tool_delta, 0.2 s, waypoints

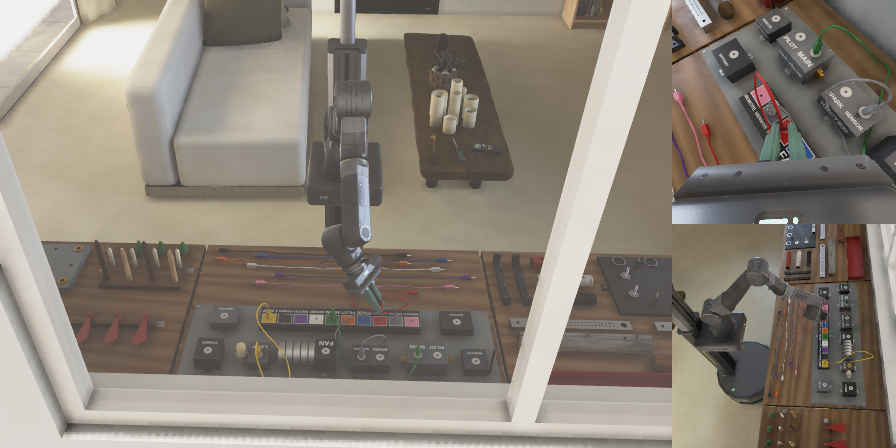R 123 1329 1297, 50 82 -30, -52 0 -86, 11. Base. Camera 1422, 0 63 78, 100 0 0

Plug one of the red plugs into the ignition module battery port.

R497500503500500500489 B500500500
